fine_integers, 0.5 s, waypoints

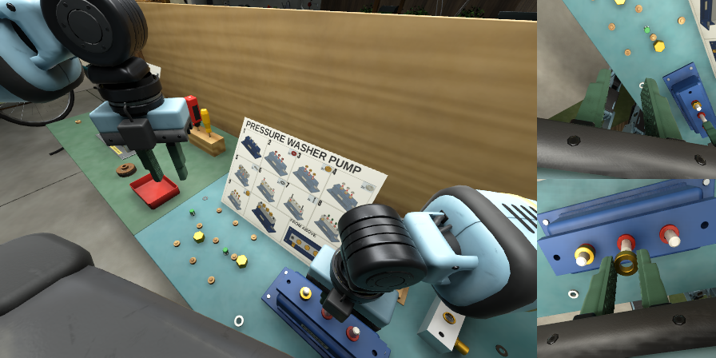R 300 -44 136, 1 0 -100, -34 -94 0, 22. L 347 281 314, 0 -1 -100, 43 -90 0, 32. Base. Camera 156 28 546, 69 25 -68, 34 -94 0
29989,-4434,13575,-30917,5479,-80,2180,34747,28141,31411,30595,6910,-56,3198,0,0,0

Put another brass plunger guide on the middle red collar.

29983,-4470,12858,-30911,5467,-24,1080,34746,28128,31358,30596,6908,-70,3198,2,20,0
